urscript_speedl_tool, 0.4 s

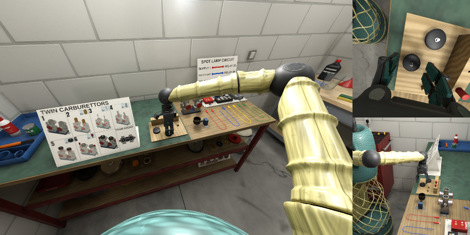R -50 531 542, 0 100 1, -20 -1 98, 66. Camera 592, 0 63 78, 100 0 0

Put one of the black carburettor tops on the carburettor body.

speedl(in_tool([0.001, 0.001, 0.065, 0.00, 0.00, 0.00]), a=5)
rq_move(104)
